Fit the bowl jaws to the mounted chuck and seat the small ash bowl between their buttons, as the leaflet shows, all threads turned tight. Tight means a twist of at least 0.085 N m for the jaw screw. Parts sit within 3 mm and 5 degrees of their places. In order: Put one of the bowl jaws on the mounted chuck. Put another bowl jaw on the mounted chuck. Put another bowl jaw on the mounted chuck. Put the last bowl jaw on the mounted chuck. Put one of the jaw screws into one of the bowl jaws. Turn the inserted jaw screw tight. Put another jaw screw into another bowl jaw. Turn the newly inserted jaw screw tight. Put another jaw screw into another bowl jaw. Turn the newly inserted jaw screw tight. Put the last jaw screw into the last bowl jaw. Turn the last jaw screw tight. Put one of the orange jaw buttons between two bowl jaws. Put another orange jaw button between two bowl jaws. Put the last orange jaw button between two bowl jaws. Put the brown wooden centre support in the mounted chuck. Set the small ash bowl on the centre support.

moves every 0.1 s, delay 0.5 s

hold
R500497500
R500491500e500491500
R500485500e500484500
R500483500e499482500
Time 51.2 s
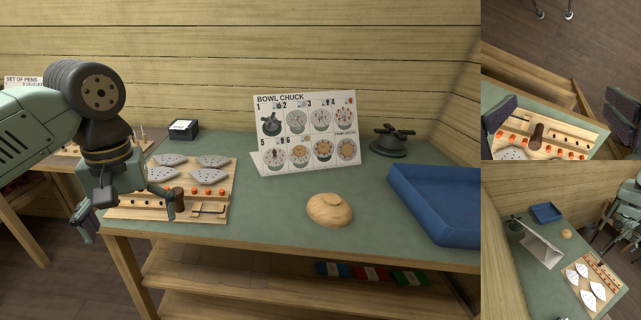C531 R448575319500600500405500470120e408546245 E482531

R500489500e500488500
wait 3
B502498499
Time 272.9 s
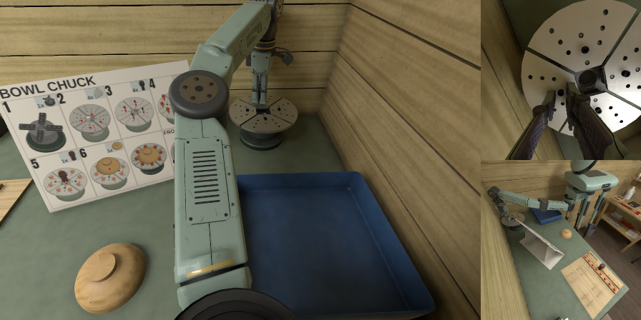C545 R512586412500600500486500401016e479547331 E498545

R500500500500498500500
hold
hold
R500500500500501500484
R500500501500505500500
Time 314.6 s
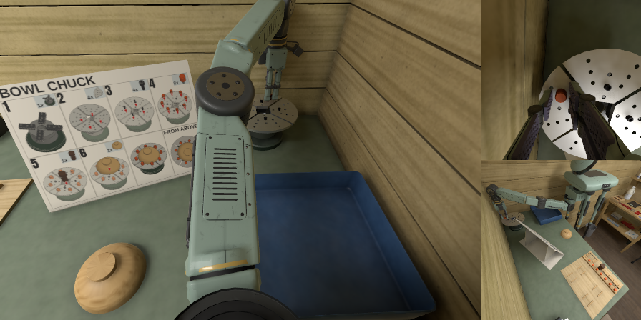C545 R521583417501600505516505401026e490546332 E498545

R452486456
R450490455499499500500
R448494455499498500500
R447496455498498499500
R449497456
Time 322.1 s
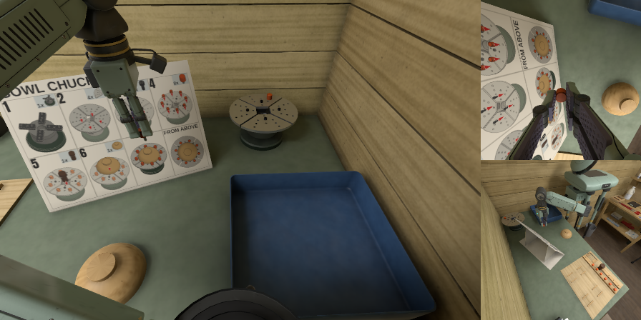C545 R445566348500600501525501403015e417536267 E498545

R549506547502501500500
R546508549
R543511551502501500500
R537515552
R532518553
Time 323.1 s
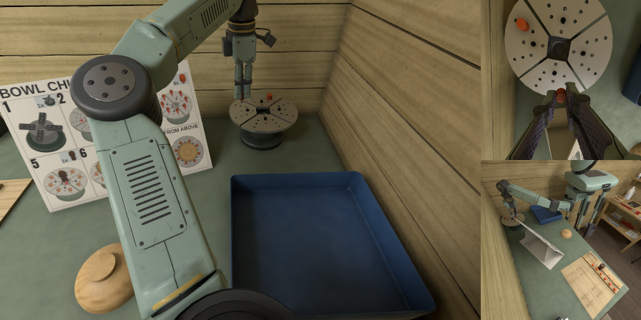C545 R499571397500600501522501402015e458537320 E498545

R498503505
R499502502
hold
hold
hold
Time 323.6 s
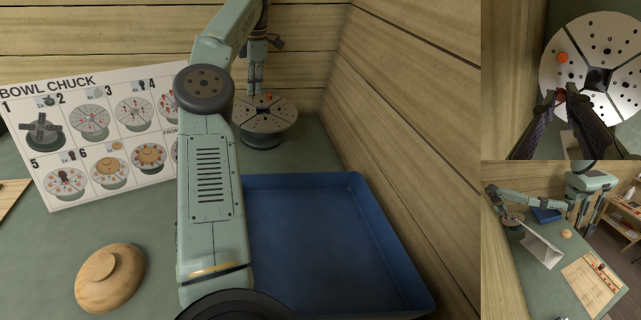C545 R506579415501600502521502402015e483544331 E498545

R500499500
hold
R500499500
R500499499
R500501498
R500503499
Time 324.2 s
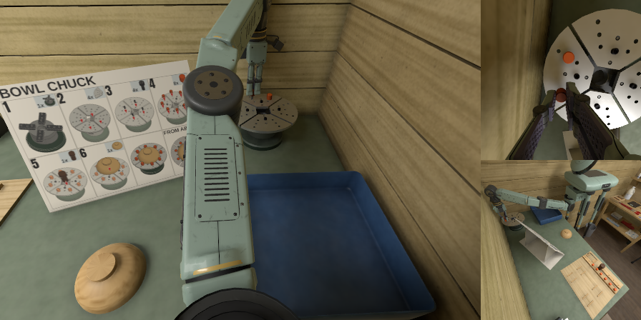C545 R506580417500600502521502402015e485545331 E498545

R500505500
R500506500
R500506500
R500506500
R500506500
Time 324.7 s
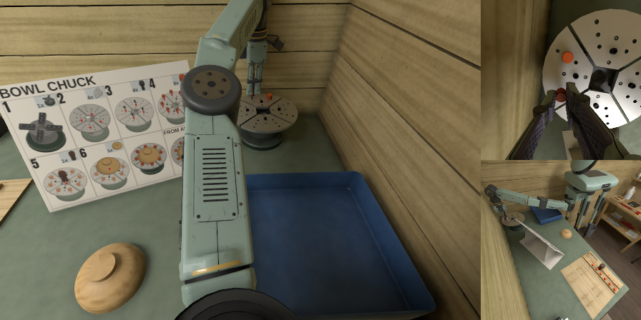C545 R506580416500600503521503402015e484545331 E498545

R500505500
R500503500
hold
hold
R500502501500500500510
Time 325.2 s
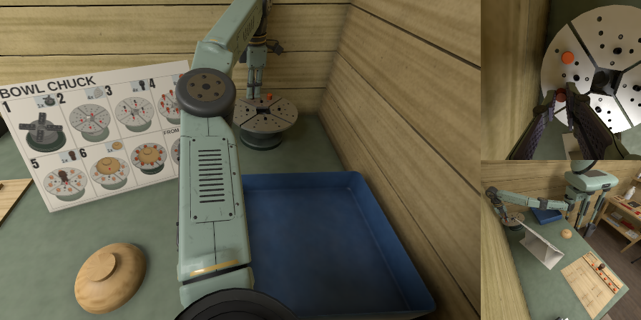C545 R506583416500600502521502402015e482546331 E498545

hold
hold
hold
hold
hold
R500496500
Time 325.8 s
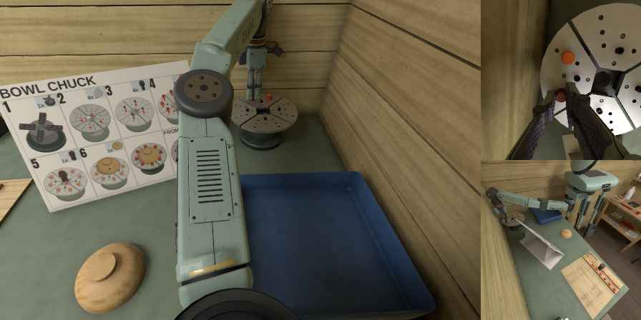C545 R506584417500600503521503402018e481547331 E498545

R500488500
R500480496
R498474491
R491468482500499500500
R483463472
R473465463500498499506e453474475
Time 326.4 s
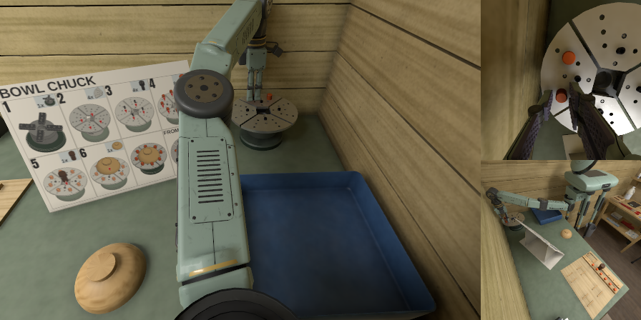C545 R506584417500600503521502402026e481546331 E498545

R465471458499497499500e447476468
R459478455499497500500
R456483455499497500500
R454489455498497499500
R452493455498497499500
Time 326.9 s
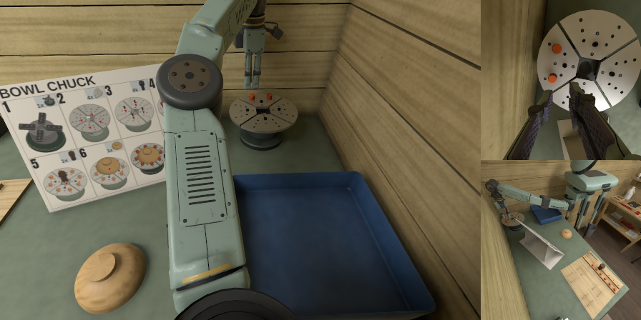C545 R502569409500600503522503402026e475538327 E498545

R452497457499497499500
R452499458499496499500
R450501457498496500500
R450503458498497500500
R449505459499497500500
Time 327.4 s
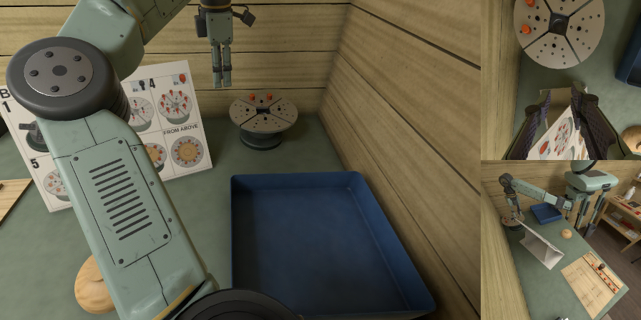C545 R481557385500600503527503404032e446528306 E498545

R447506459499496500500e473517458
R448507460499496499500e475523462
R449509462498497499500e480520462
R447510461498496500500e485513458
R447511461499496500500e490508457
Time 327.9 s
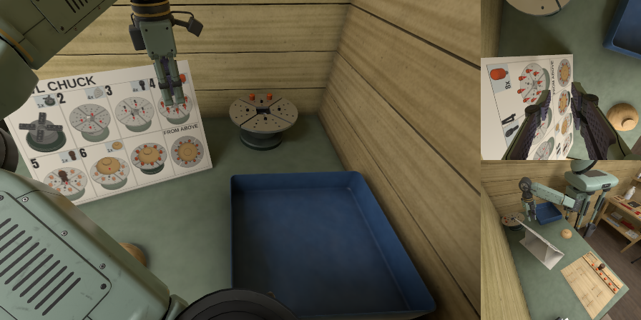C545 R455557362500600503533503406032e427529281 E498545

R448512463499496500500e493509460
R448513464499497500500e496507462
R448513465499497501500e498506466
R447514466499496501500e501502468
R448515467500496500500e503500471
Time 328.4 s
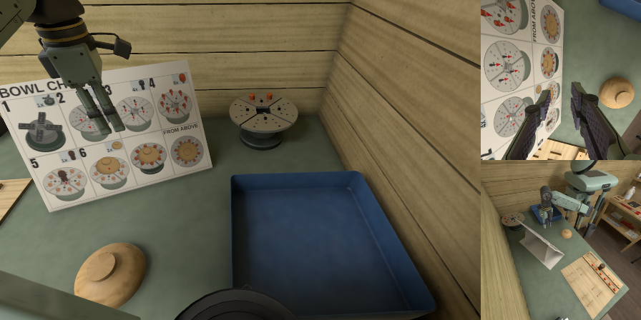C545 R427561341500600502540502408032e415537258 E498545

R447516466500496500500e502503475
R447516467500496501500
R447517468499496501500
R447519469499497501500
R446520470500497501500
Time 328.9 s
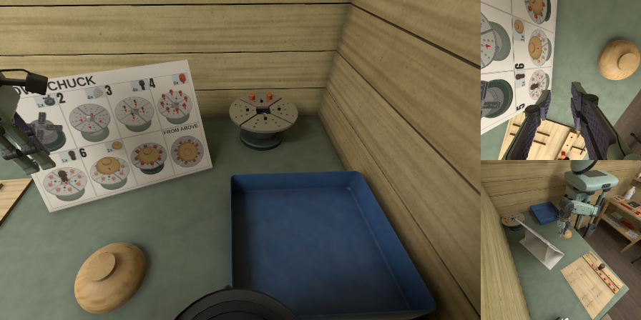C545 R399568321500600501546501411032e413541238 E498545

R447521471500496501500
R447522472499496501500
R448523475499496501500
R449524477500496501500
R453525479500497501500
